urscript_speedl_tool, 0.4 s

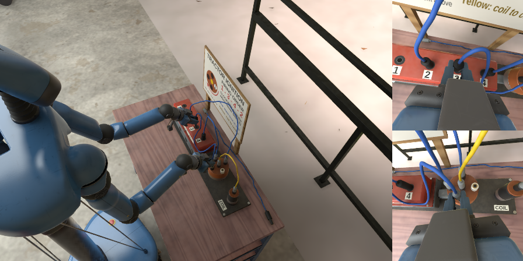R 90 1344 783, 58 70 41, 57 0 -82, 16. L 8 1338 1049, 64 70 30, 42 0 -91, 21. Base. Camera 2319, 1 81 59, 100 -1 0

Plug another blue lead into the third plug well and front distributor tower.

speedl(in_tool([-0.017, 0.015, 0.006, -0.01, 0.08, 0.00]), a=5) # right
rq_move(255) # right
speedl(in_tool([-0.006, 0.018, 0.008, 0.00, 0.00, 0.00]), a=5) # left
rq_move(255) # left
set_base([0.000, 0.000, 0.000])
